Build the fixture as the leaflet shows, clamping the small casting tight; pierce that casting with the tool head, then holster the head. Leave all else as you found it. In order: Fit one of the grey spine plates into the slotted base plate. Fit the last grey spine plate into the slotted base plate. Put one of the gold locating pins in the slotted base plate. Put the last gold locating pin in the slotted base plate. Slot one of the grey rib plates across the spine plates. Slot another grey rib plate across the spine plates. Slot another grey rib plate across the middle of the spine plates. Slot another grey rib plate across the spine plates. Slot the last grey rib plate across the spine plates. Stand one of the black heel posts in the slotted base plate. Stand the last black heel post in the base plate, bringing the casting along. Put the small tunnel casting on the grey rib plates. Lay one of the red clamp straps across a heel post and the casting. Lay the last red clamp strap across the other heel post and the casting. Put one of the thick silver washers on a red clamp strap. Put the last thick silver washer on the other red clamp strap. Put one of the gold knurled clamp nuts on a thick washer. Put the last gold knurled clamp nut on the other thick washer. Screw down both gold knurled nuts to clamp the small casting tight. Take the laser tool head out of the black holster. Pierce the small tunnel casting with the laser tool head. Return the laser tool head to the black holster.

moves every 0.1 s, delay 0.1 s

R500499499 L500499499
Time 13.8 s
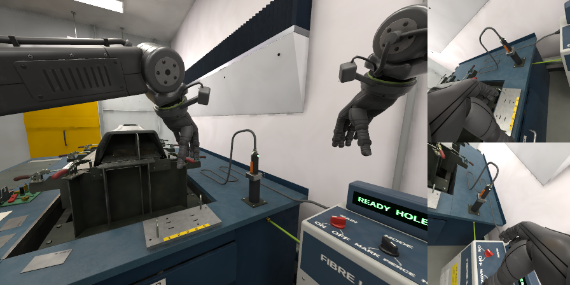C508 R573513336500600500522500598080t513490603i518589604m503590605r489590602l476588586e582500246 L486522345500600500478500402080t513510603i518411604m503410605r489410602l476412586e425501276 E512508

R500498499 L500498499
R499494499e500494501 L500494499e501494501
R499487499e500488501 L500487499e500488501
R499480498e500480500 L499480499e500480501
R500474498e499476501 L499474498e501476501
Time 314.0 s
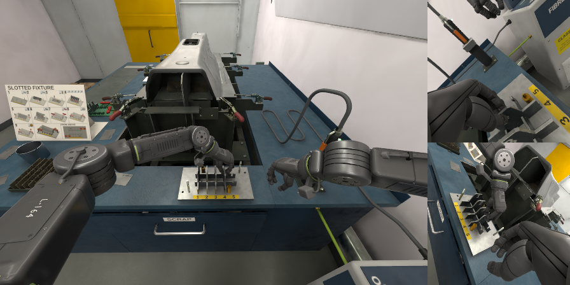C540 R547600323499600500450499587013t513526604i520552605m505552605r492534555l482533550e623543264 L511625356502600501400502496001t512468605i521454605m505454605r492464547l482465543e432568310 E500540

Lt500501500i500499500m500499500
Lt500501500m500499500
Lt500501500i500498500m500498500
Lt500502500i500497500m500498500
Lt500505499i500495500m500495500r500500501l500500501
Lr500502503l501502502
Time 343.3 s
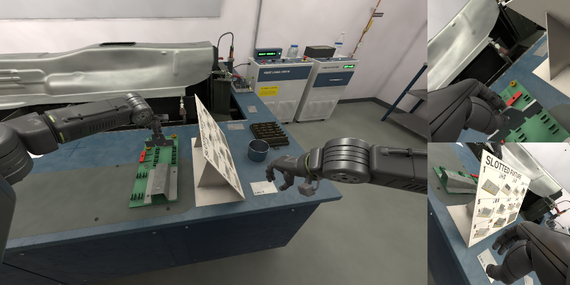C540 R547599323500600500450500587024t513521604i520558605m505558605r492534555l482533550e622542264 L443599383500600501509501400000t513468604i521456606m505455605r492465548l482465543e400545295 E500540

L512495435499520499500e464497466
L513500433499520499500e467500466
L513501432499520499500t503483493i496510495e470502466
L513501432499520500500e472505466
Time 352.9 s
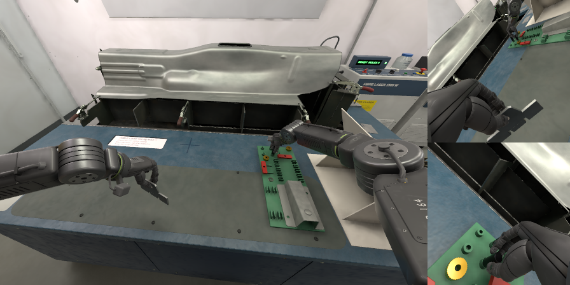C540 R575632396500600500510500600013t513524604i520548605m505551605r492534555l482533550e586561304 L455599324501600500450500414000t513468604i519456606m505455605r492464547l482465543e377549266 E500540

Rt500506499i499499499m500498499
Rt501510498i499498498m500496499r500500498l500500498
hold
Ri499496499m499496499r500500497
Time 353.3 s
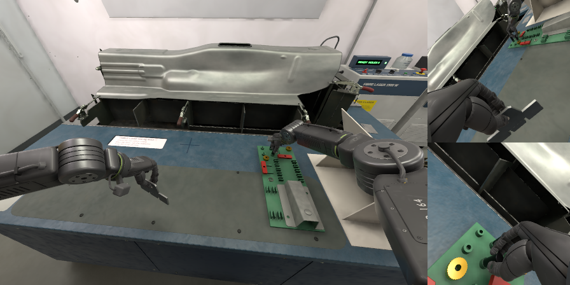C540 R575632396500600500510500600009t513526604i520547605m506550605r492534554l482533549e586561304 L455599324501600500450500414000t513468604i519456606m505455605r492464547l482465543e377549266 E500540

Rt500509498i499495499m499494498l501500498
Rt500510497i499494498m499494497r500500498
Rr500500498l501500498
Rt501512496m500493497r500500498l500500498
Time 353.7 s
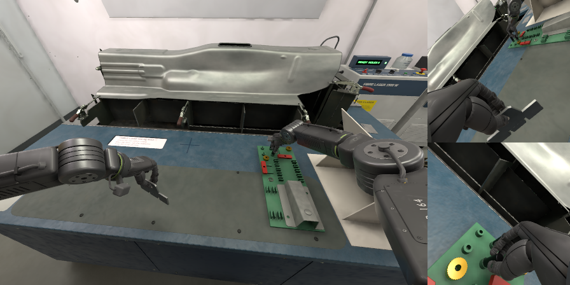C540 R575632396500600500510500600008t513527604i519546605m505550605r492534551l483533546e586561304 L455599324501600500450500414000t513468604i519456606m505455605r492464547l482465543e377549266 E500540

R500497499r500500498
R500485499r500500498l500500498
R500471499
R500458498
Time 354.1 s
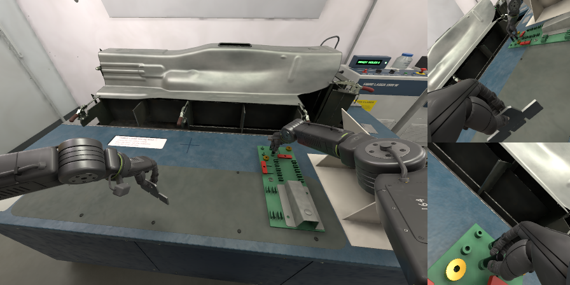C540 R575629396500600500510500600008t513527604i519546605m505550605r492534549l482533544e587559303 L455599324501600500450500414000t513468604i519456606m505455605r492464547l482465543e377549266 E500540

R500451497t500512497m500492497r499501499l500501499
R498449491500498500500t500514496i499494498m500491496
R494452482500496500500t500516495i499493498e519467486
R488463466500492500500t501517494m499490495r500501499l500501500
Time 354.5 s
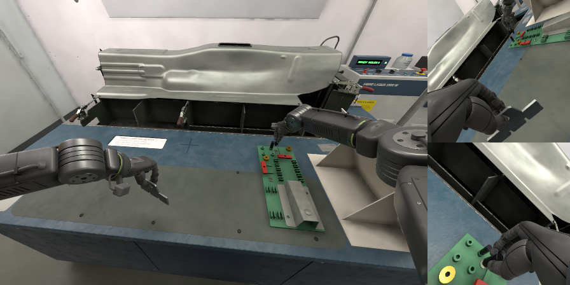C540 R574612394500600501508499600007t513527604i520545605m505550605r491534548l482534543e593549300 L455599324501600500450500414000t513468604i519456606m505455605r492464547l482465543e377549266 E500540

R483475452500489500500
R479484442499487501500r500501499
R478489438499486501500
R477492438499486501500e530491469
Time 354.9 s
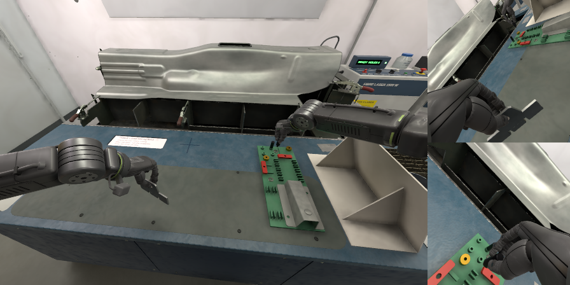C540 R567605377500600501495499600006t513528604i520544605m504550605r492535547l482535543e605541290 L454599324501600500450500414000t513468604i519456606m505455605r492464547l482465543e377549266 E500540

R477493438499485500500e527492469
R476493437499485500500
R476493437498485501500
R477493437498485501500
